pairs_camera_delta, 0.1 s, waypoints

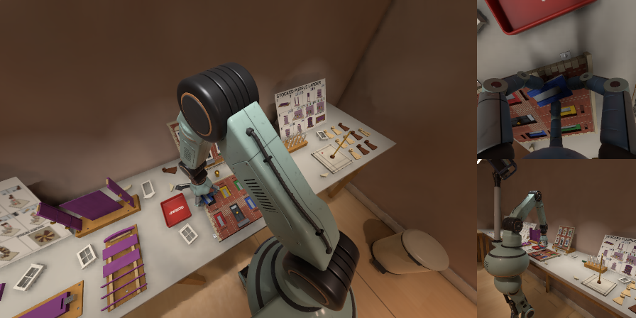R -158 177 760, 1 63 78, 30 -74 59, 40, tips 0 -30 133, 24 12 132, -25 13 133. Base. Camera 745, 0 -63 -78

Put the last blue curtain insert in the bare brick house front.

position x=+11 y=-2 z=+6 rotation rx=+0.3 ry=+5.8 rz=+7.1 grip=-15 thumb thumb_x=+0 thumb_y=+4 thumb_z=-2 index index_x=-2 index_y=-2 index_z=-1 middle middle_x=+5 middle_y=-4 middle_z=-2 | base forward=+0 left=+0 turn_left=+0.0
